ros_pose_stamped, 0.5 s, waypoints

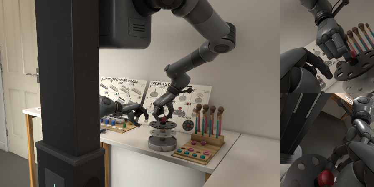R 410 -7 931, 0 0 -100, -85 52 0, 12, tips 17 26 107, 26 66 109, 6 44 64, -13 41 58. L 348 74 926, 55 -21 -81, -80 14 -58, 21, tips 17 -21 123, 26 -72 124, 6 -44 75, -13 -40 67. Base. Camera -528 -606 1250, 77 61 -17, 62 -78 1
right_pose: {position: {x: 0.4097, y: -0.0071, z: 0.9311}, orientation: {x: 0.489, y: -0.872, z: 0.000, w: 0.001}}
right_gripper: {position: 0.0124}
right_thumb: {thumb_x: 0.0168, thumb_y: 0.0262, thumb_z: 0.1073}
right_index: {index_x: 0.0257, index_y: 0.0660, index_z: 0.1088}
right_middle: {middle_x: 0.0056, middle_y: 0.0442, middle_z: 0.0642}
right_ring: {ring_x: -0.0134, ring_y: 0.0412, ring_z: 0.0577}
left_pose: {position: {x: 0.3478, y: 0.0744, z: 0.9256}, orientation: {x: -0.600, y: 0.738, z: -0.269, w: 0.155}}
left_gripper: {position: 0.0210}
left_thumb: {thumb_x: 0.0172, thumb_y: -0.0206, thumb_z: 0.1233}
left_index: {index_x: 0.0258, index_y: -0.0722, index_z: 0.1245}
left_middle: {middle_x: 0.0056, middle_y: -0.0440, middle_z: 0.0747}
left_ring: {ring_x: -0.0131, ring_y: -0.0402, ring_z: 0.0668}
base: {forward: 0.0000, left: 0.0000, turn_left: 0.000}

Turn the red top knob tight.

right_pose: {position: {x: 0.4124, y: -0.0108, z: 0.9301}, orientation: {x: 0.077, y: -0.997, z: 0.001, w: 0.001}}
right_gripper: {position: 0.0000}
right_thumb: {thumb_x: 0.0198, thumb_y: 0.0422, thumb_z: 0.1013}
right_index: {index_x: 0.0247, index_y: 0.0490, index_z: 0.1008}
right_middle: {middle_x: 0.0056, middle_y: 0.0450, middle_z: 0.0629}
right_ring: {ring_x: -0.0134, ring_y: 0.0422, ring_z: 0.0567}
left_pose: {position: {x: 0.3477, y: 0.0749, z: 0.9257}, orientation: {x: -0.600, y: 0.738, z: -0.269, w: 0.155}}
left_gripper: {position: 0.0209}
left_thumb: {thumb_x: 0.0171, thumb_y: -0.0201, thumb_z: 0.1231}
left_index: {index_x: 0.0262, index_y: -0.0729, index_z: 0.1244}
left_middle: {middle_x: 0.0056, middle_y: -0.0440, middle_z: 0.0740}
left_ring: {ring_x: -0.0131, ring_y: -0.0402, ring_z: 0.0669}
